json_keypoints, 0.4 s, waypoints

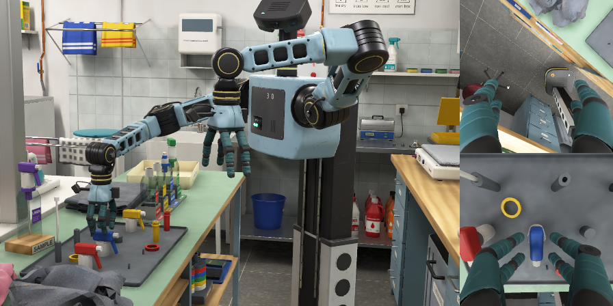R 568 -170 90, 0 0 -100, -59 -81 0, 38, tips 19 -26 131, 19 28 131, -19 27 131, -19 -27 131. L 429 369 362, 0 0 -100, 0 -100 0, 112, tips 19 66 131, 19 -66 131, -19 -66 131, -19 66 131. Base. Camera 979 1504 599, -44 -88 -16, -90 44 2
{"right": {"points": [568.3, -169.5, 209.9, 584.9, -146.7, 89.7, 551.2, -193.3, 90.0], "thumb": [18.7, -25.8, 131.4], "index": [18.6, 27.9, 131.2], "middle": [-18.6, 27.4, 131.3], "ring": [-18.6, -27.0, 131.1]}, "left": {"points": [429.0, 369.1, 481.8, 428.8, 303.0, 362.0, 428.8, 434.7, 361.7], "thumb": [18.6, 66.1, 131.0], "index": [18.6, -66.1, 131.0], "middle": [-18.6, -66.1, 131.0], "ring": [-18.6, 66.1, 131.0]}, "base": [0.0, 0.0, 0.000]}

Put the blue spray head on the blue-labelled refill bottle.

{"right": {"points": [568.0, -170.3, 193.4, 575.4, -159.7, 73.4, 560.4, -180.0, 73.4], "thumb": [18.7, -16.3, 131.6], "index": [18.6, 19.8, 131.3], "middle": [-18.6, 14.0, 131.4], "ring": [-18.6, -14.7, 131.1]}, "left": {"points": [429.0, 369.0, 481.8, 428.8, 303.0, 362.0, 428.8, 434.7, 361.7]}}
